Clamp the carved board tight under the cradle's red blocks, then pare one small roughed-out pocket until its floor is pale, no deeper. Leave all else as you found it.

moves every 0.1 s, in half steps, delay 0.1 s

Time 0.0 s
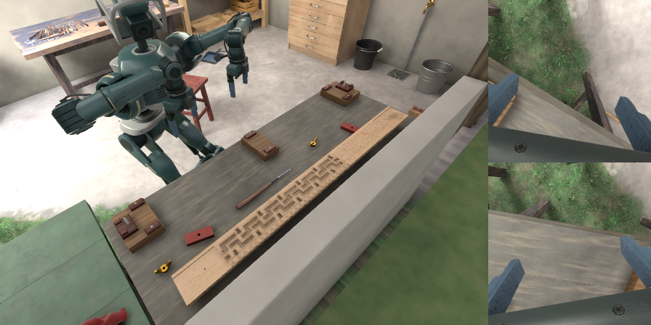C546 R436647438500600500544500590110e374604398 L483655509501600500543500590110e489613583

hold
B503501497
B511505491
B522510482
B533514473
B542517465
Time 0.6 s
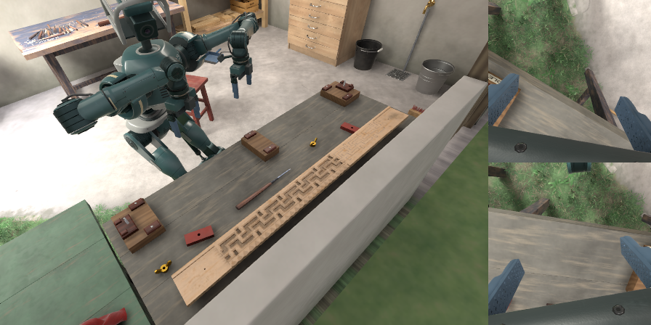C546 R439647435500600500547500588110e375604398 L489655505501600500547500589110e496613580

B550520458
B556523453
B561525450
B563525448
B562524449
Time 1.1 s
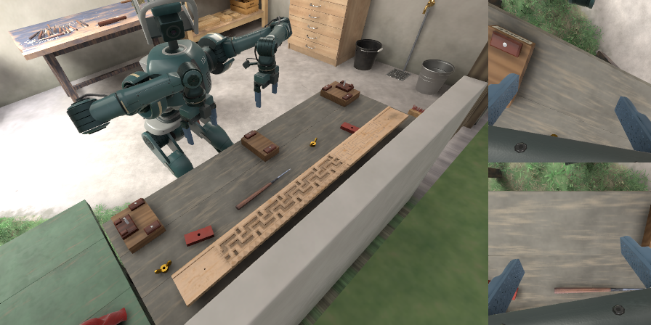C546 R454647424500600500561500579110e384604398 L515655484501600500560500580110e532613558

B560523450
B555522454
B549520459
B540517466
B531513474
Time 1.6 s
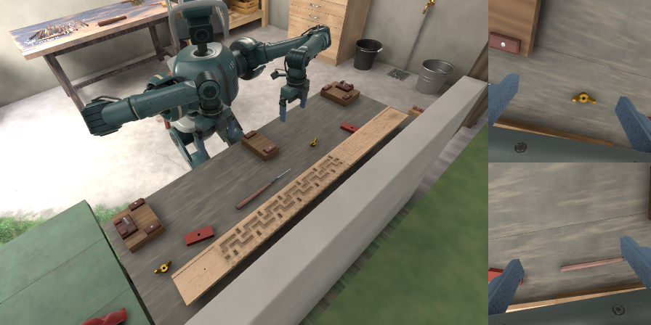C546 R467647409500600500573500568110e394604395 L537655458500600500573500568110e567613527

B520509483
B509504492
hold
hold
hold
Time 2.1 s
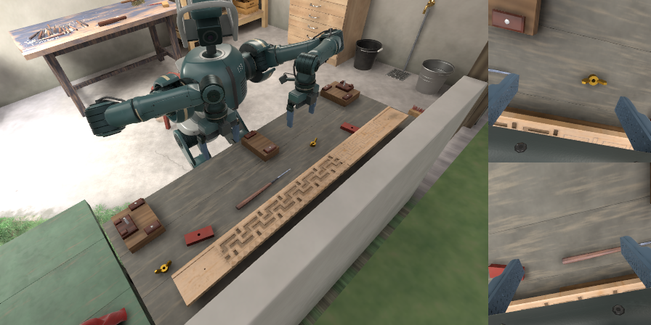C546 R470647405500600500576500565110e397604394 L542655451500600500576500565110e578613516

hold
hold
R500492500e500492500 L500492500e500492500
R500476500e500476500 L500476500e500476500
R500462500e500462500 L500462500e500462500
R500460500e500458500 L500460500e500460500
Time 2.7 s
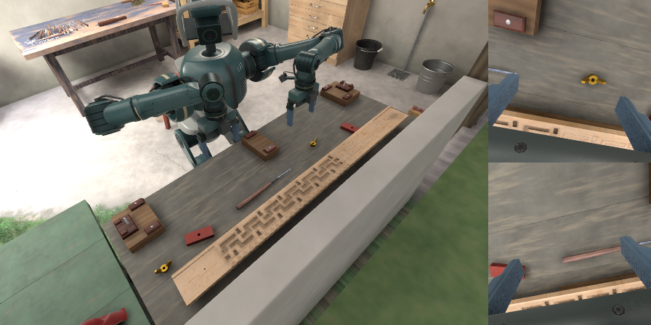C546 R470644405500600500576500565110e397601394 L542653451501600500576500565110e577610516

R500468500e500466500 L500468500e500466500
R500482500e500482500 L500484500
R500496500
L500500500
hold
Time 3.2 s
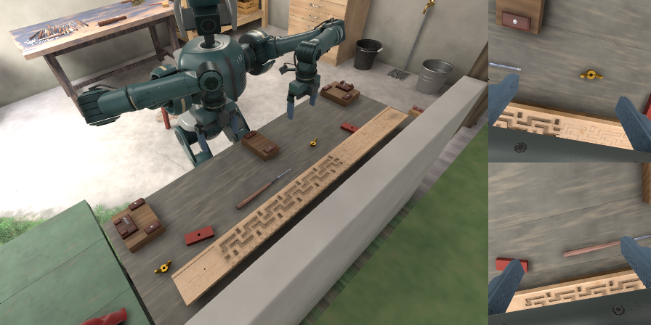C546 R470638405500600500576500565110e397595394 L542646452501600499576500565110e578604516

hold
hold
L498500500500500502500
L494502499499496506500
L486502498497490512500
L476502498497486518500
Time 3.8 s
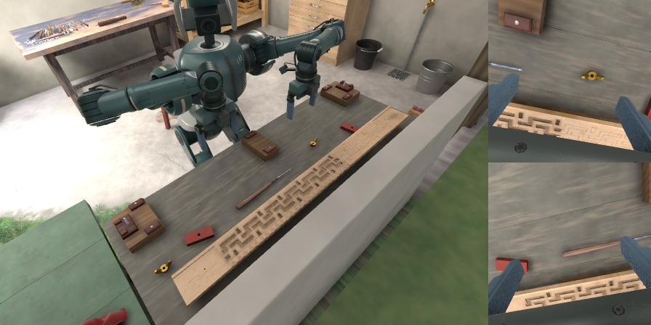C546 R470638405500600500576500565110e397595394 L542647451499600499575502566110e578604517

L468502496495480526500
L460500496496474532500e509516515
L452496494498468541500e510516519
L445488490500462548500e511518523
L443478488502454556500e510526525
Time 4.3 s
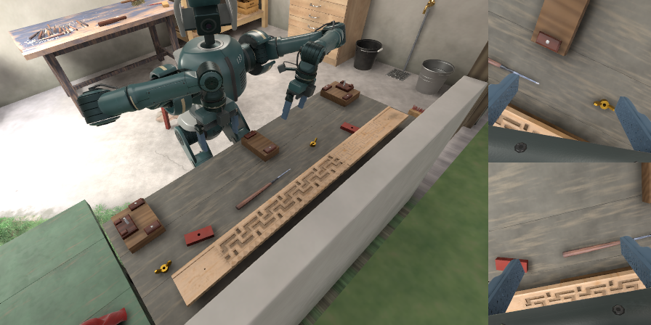C546 R470638405500600500576500565110e397594394 L532647450474596493557521579110e580608520

L442466485505448563500e511530530
L447452482509444568500e511530536
L454438478516440574500
L468424473524436583500
L486412467532434593500
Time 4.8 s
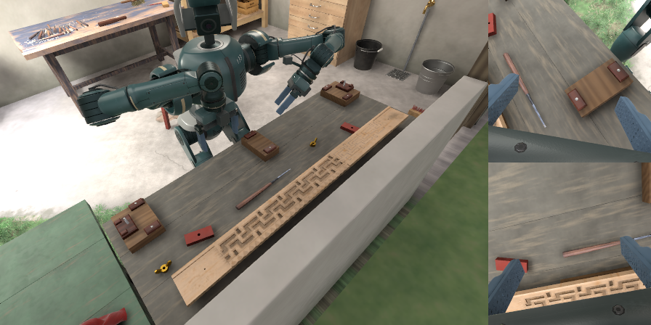C546 R470638405500600500576500565110e397595394 L519638447436573477504533594110e582615528

L509404463538434601500
L537402460543434606500
L566406459548436611500
L597414461552438621500
L627430464554442627500
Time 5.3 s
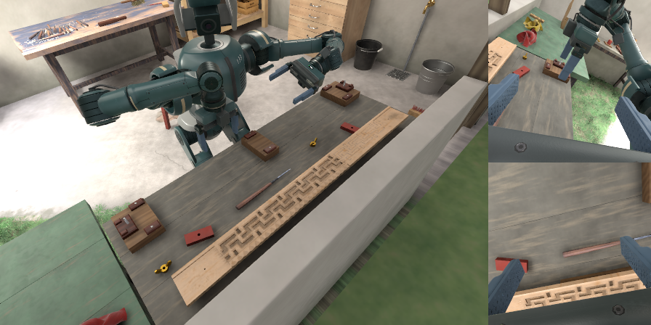C546 R470638405500600500576500565110e397595394 L523612436420510441441464573110e583624540

L652454471555444634500
L668484481552446637500
L679514496548448642500
L682546514543448645500
L677578535539446646500e480516561
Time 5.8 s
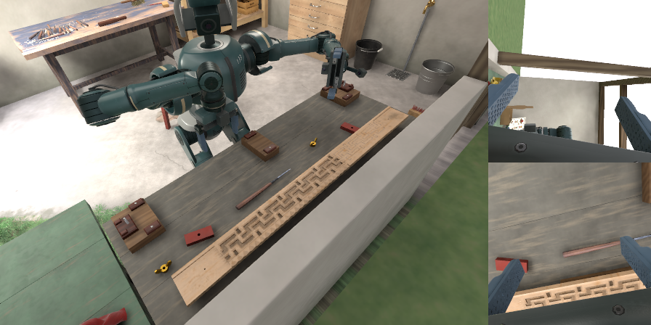C546 R470638405500600500576500565110e397595394 L563602431474478406513403519110e581629556

L667604557534442643500e478502562
L657614579527436637500e476494560
L643618603523430630500e474494553
L624618627518424622500e472488553
L596616642516420614500
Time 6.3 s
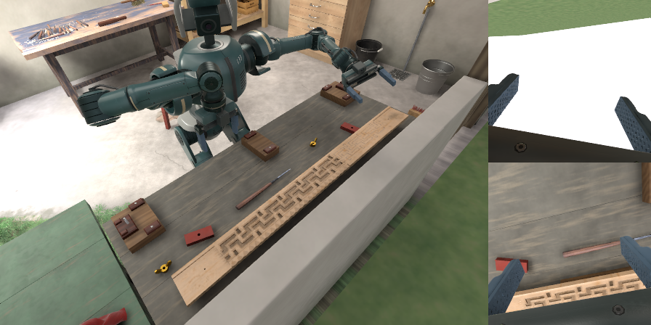C546 R470638405500600500576500565110e397595394 L606628448538516409591476534110e575630571

L563608650514420607500
L531596652512422598500
L507582648515424588500
L491564640516428576500
L484544628517434564500
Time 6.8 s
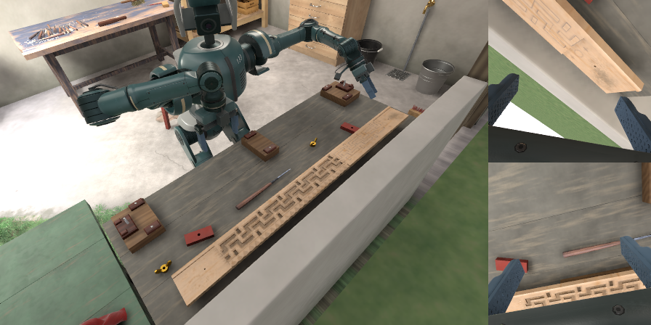C546 R470638405500600500576500565110e397594394 L621653483550566444543536582110e567625584

L480528619517440554500
L477516608519446546500
L472508594519452540500
L469500583516456535500
L470496571515462531500
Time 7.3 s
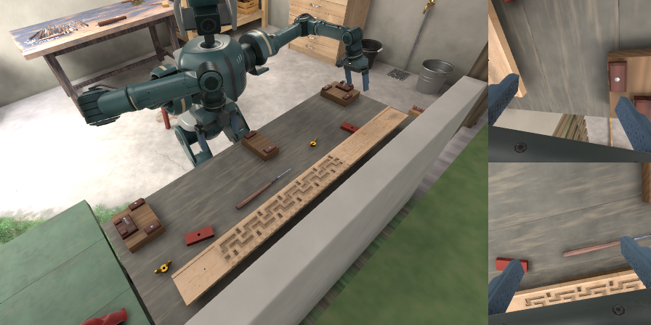C546 R470638405500600500576500565110e397594394 L615663517525595482468526591110e561621590

L470492560513468528500e490486508
L473492551512474524500
L475490541510480519500
L480490530507484514500
L486494521506488510500
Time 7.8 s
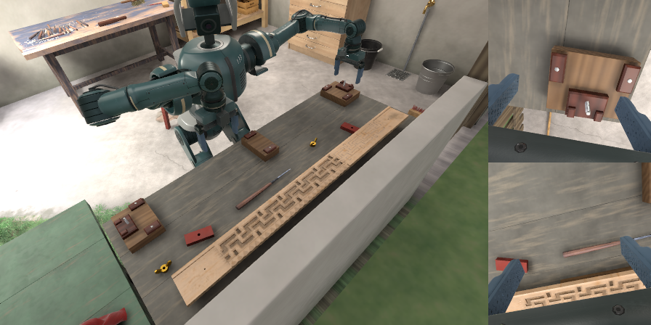C546 R470638405500600500576500565110e397595394 L607661532505600497440505580110e558618592

L493496513505492505500
L497498505
hold
hold
hold
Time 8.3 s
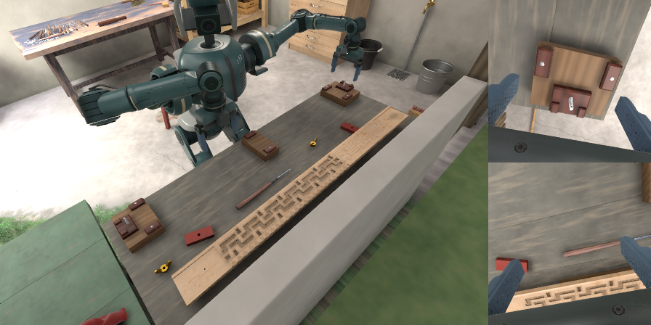C546 R470638405500600500576500565110e397595394 L605660536500600500435500576110e558617593

hold
R503502505502504499500
R510504511507508496500
R514504516510512492500
R520506520515516489500
R527506525520520487500
R531504533524526486500
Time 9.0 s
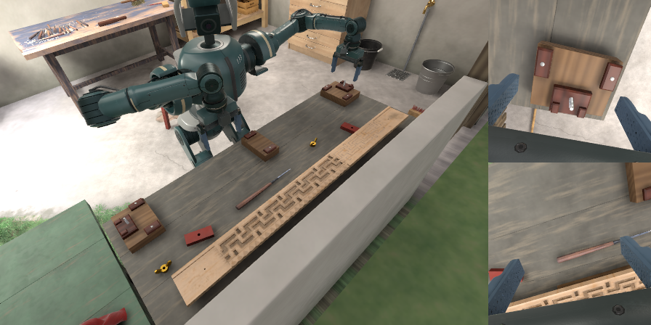C546 R473639408506600507581491558110e397596393 L605660536500600500435500576110e558617593

R536502538529530485500
R539498541535536484500e496526491
R543492542541540484500e494530490
R547486543547546485500e494528492
R551478544553550487500e491528494
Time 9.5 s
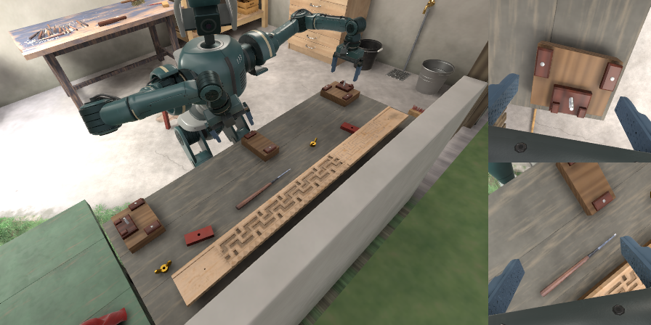C546 R481639417522594528590470530110e396601392 L605660536500600500435500576110e558617593

R552468540558554490500e491530494
R553460534566556492500e491534494
R553450526573558496500e487534495
R552442513582560500500e486534497
R552436499590562504500e484534498
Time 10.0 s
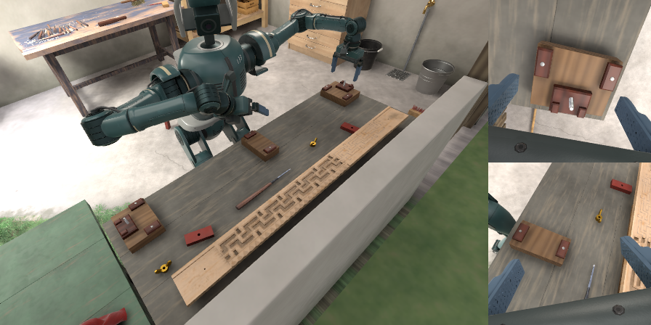C546 R495631427550568554586462467110e394609390 L605660536500600500435500576110e558617593

R550434482596562506500e482536499
R547432462603560508500e479536501
R542434442609558509500e483536502
R534442422615556511500e483536504
R524452405619552510500e476532506
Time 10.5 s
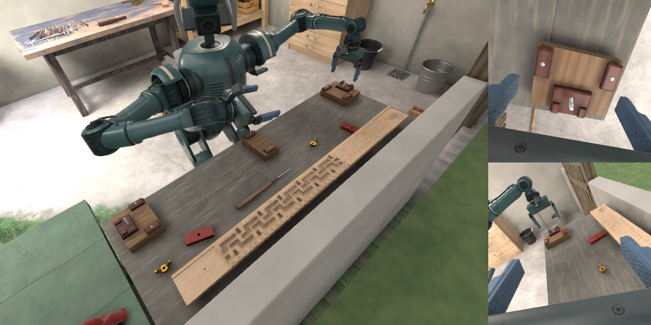C546 R509612421583516553546532417110e390618390 L605660536500600500435500576110e558617593

R514464388622550508500e475528508
R504480373625550505500e477528509
R492494368626550499500
R484492378618548491500
R478482408599544486500e489512503
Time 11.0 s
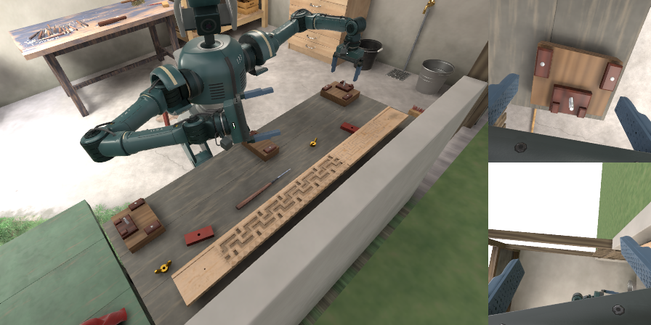C546 R512604394598486512517595475110e384625392 L605660536500600500435500576110e558617593

R474480433582540486500e495500503
R470488449573538490500e498498501
R463514443576538495500e496502501
R444548420588544496500e486504507
R418582394603552493500e476506514
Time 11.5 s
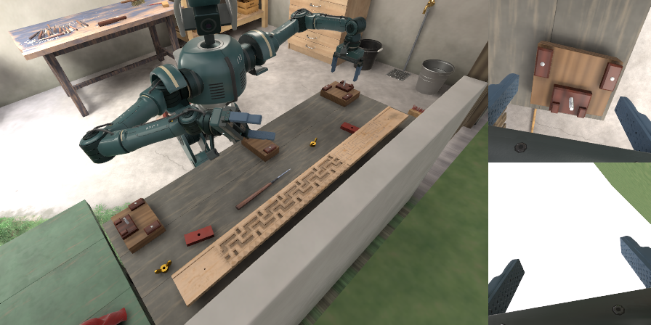C546 R504602372590489458533579551110e383627393 L605660536500600500435500576110e558617593

R393608384610560491500
R373624393608566490500
R350632410606574488500
R331632434602580487500
R329622465592582488500
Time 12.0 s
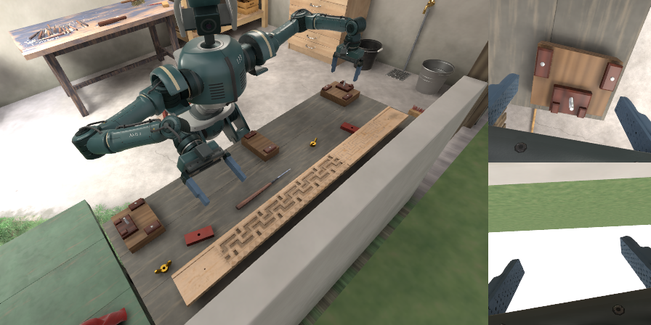C546 R475630345557541429575509566110e373627399 L605660536500600500435500576110e558617593

R337604493584582493500
R351584518576578495500
R364566533567574495500
R377548545559568496500
R394532549552562499500e476480529 Le498500500
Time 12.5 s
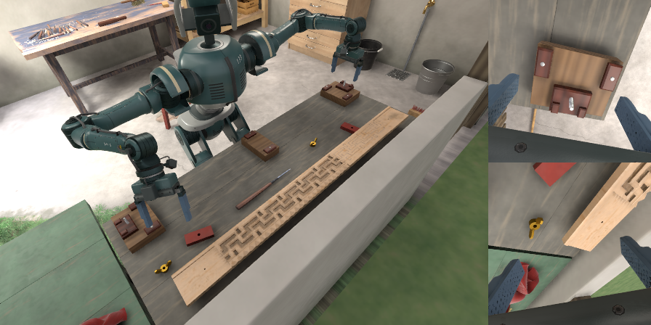C546 R433656344518586452596475491110e362625409 L605660536500600500435500576110e558617593

R410522551548556500500e481478526
R427512550541548502500e484480523
R439502546532542502500
R450498541528536503500
R461496533524530502500
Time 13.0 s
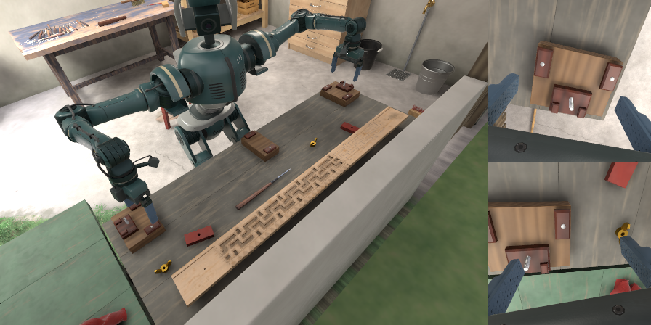C546 R410661357503599485578489439110e356619416 L605660536500600500435500576110e558617593

R471496526518522501500
R480496520512516501500
R489498512506508501500
R495498505
R500500502502500500500
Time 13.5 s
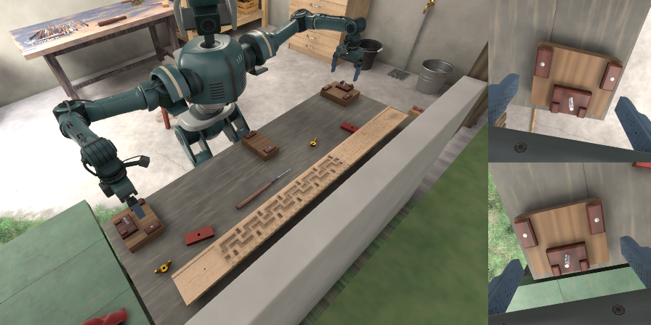C546 R403660363500600499565499424110e355618419 L605660536500600500435500576110e558617593

hold
R500500498500500500500
hold
R500500500
R507502496 L504500493
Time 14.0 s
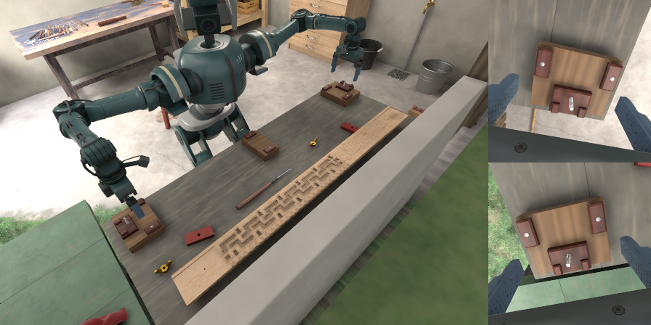C546 R403660363500600500565500424110e355618418 L605660536500600500435500576110e558617593

R527502482 L513502472
R548502467 L525502451
R567502455 L536504431
R579502448 L543504420
R584502445 L545502414
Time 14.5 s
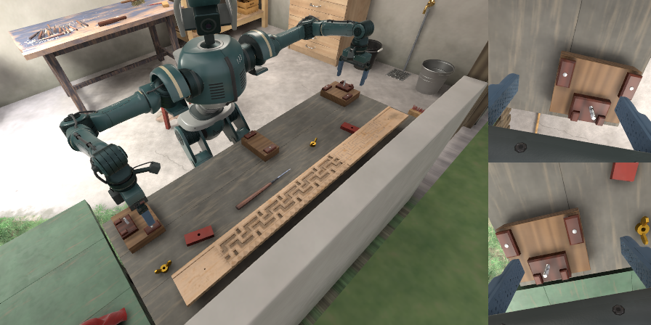C546 R412660357500600500565500424110e362624409 L609660526500600500435500576110e566623585

R582502445 L544502416
R582502445498498501500 L544502416
R582502445e591516449 L544504416e534514406
R582502447e587496458 L542504416e529492410
R582500445e590486463 L544500416e524484407
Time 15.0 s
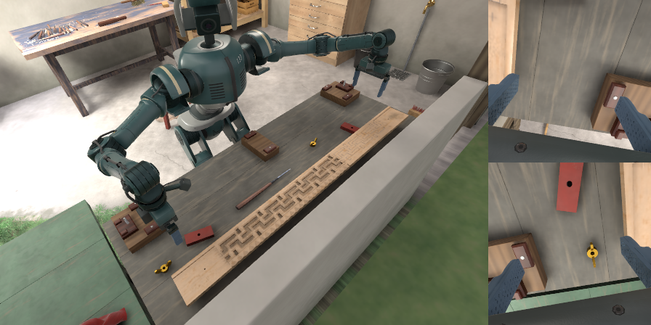C546 R434661343500600500565500424110e386634392 L621661504499600500435499576110e579634559

R580502444 L546500417e517488403
R575502449 L543502422e510490405
R560502460 L532502440e505488425
R540500473 L521502460
R518500486 L511500482
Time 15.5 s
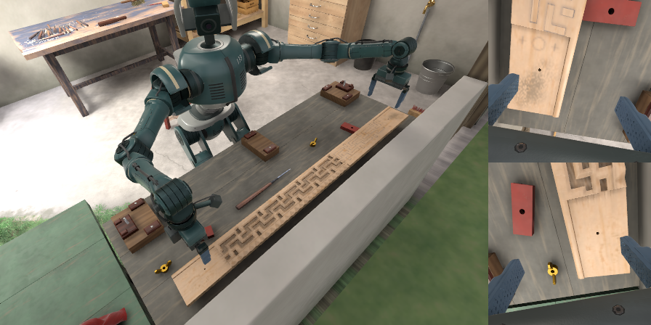C546 R455662329500600501565501424110e410630384 L632662483499600500435499576110e583630535

R503500497498500500500
hold
L500500500
hold
R502502499 L500502498
R513514497 L501514488
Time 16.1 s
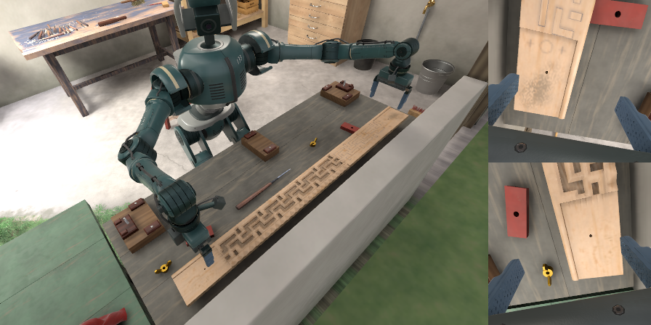C546 R456662328500600500565500424110e413630384 L633662481500600500435500576110e583630532

R526530496 L501530471
R538550495 L499550454
R547564493 L499562446
R538564495 L498562458
R523556498 L498556475
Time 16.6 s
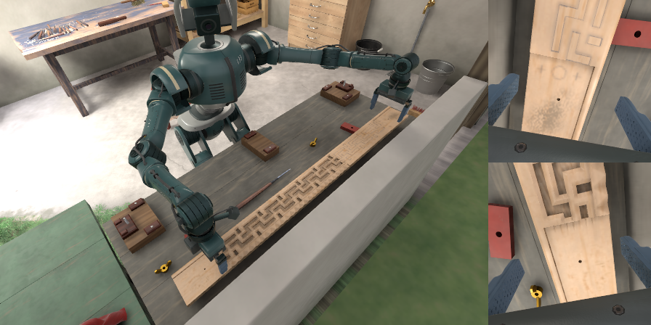C546 R463671326500600500565500424110e419633384 L633671473500600500435500576110e583633525

R508546500 L501550490
R502544500 L501546496
R500538500 L500538500
R498530500 L500530500
R500516500 L500516500
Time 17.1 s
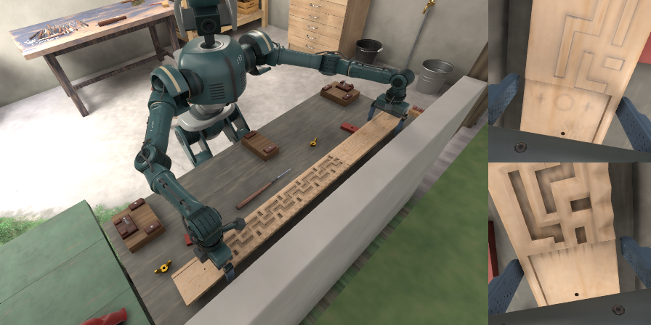C546 R466685326500600500565500424110e421639385 L633685469500600500435500576110e581638523

R500506500 L500506500
hold
R500500500500500500460 L500500502500500500460
R500500500500500500460 L500500500500500500460
R500500500500500500460 L500500500500500500460
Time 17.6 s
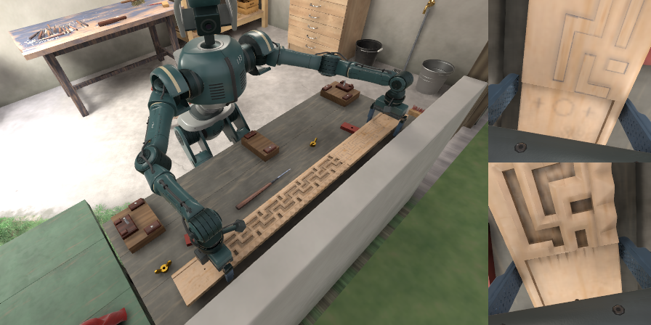C546 R466686326500600500565500424100e421640385 L633686470500600500435500576106e581640523

R500500500500500500460 L500498500500500500460
R500500500500500500490 L500498500500500500460
R500500500500500500490 L500498500500500500490
R500500500500500500490 L500498500500500500490
L500498500500500500490
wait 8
R500474500 L500472500
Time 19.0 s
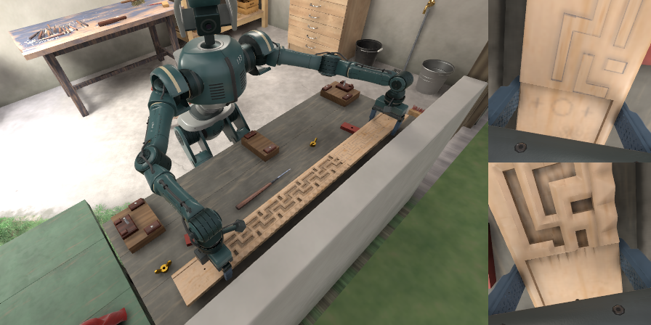C546 R466686326500600500565500424093e421640385 L633686470500600500435500576093e581640523

R498448501 L497446503
R485428517e472472497 L485428517e509472531
R468432535 L468432537
R451456556 L450456557
R438484571 L440484571
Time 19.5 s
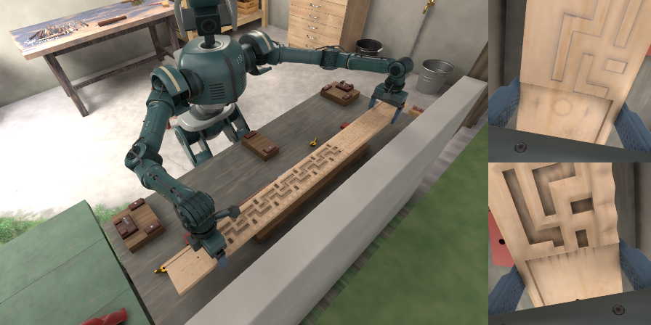C546 R462673331500600499565499424093e415636384 L629673474500600500435500576093e583635529

R433500578 L435500578
R430500579 L432500580
R430500579 L432500580
R430500579e400480543 L434500580
R431500577e405470548 L434498580
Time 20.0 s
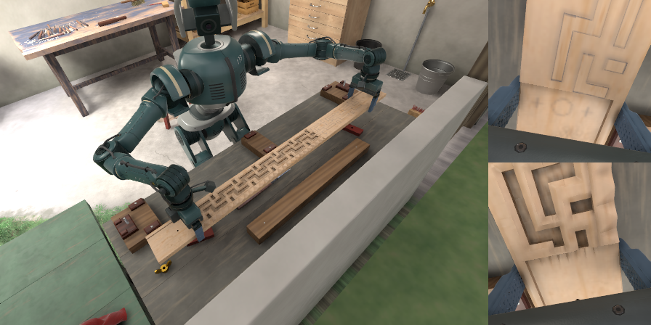C546 R445673351500600499565499424093e388638391 L612673494501600500435501576093e580637557

R431500577e408462555 L434500580
R431500575502500499500 L434500580
R429500577 L434500580
R429498577 L434498582500500502500
R434502574 L439502577e432442573
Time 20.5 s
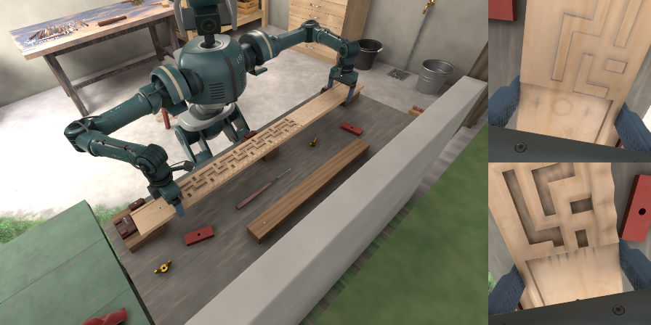C546 R428674372500600500565499424093e365627406 L594673515501600500435501576093e568626582

R452520552 L457520555
R472536528 L478536531
R487538509 L493540513
R494528500 L499530506
R497514497
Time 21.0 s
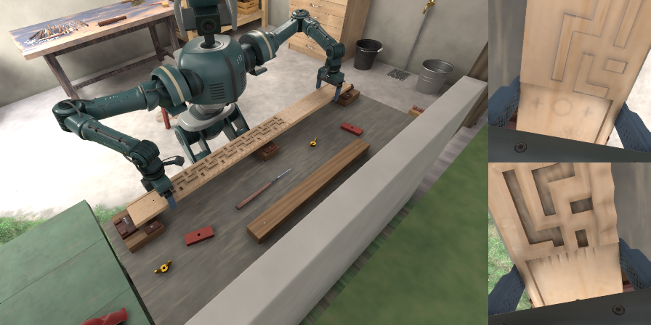C546 R420680382500600500565500424093e355616418 L586680524500600500435500576093e557617593

R499504498 L503504503
hold
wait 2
R497500497 L504500501
R499504498 L504502501
R499506498 L503506503
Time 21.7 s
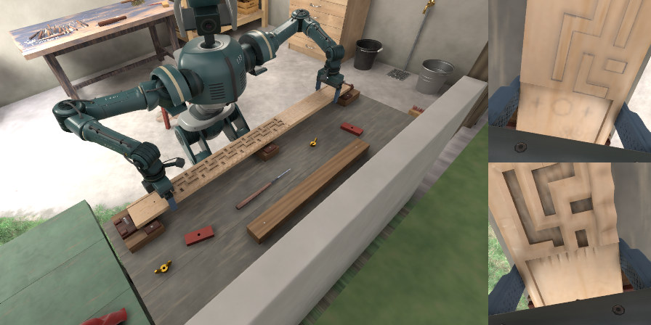C546 R420682382500600500565500424093e355617418 L586682524500600500435500576093e557617593

R499508498 L503508503
R497508497 L504508501
R497508497 L504508501
R497508497 L502508500
R499508498 L503508503
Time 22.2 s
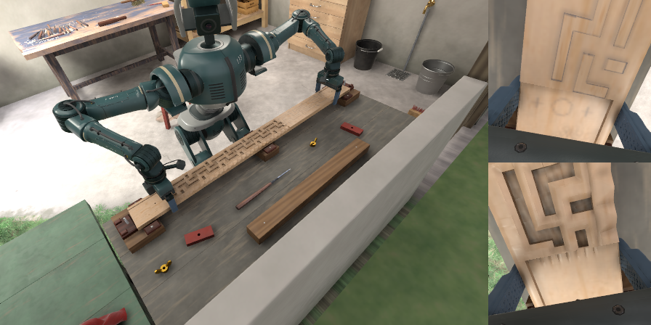C546 R420684382500600500565500424093e356617418 L586684524500600500435500576093e558617593

R499508498 L503508503
R499508498 L503508503
R497508497 L502508500
R497508497 L502508500
R497508497 L504506501
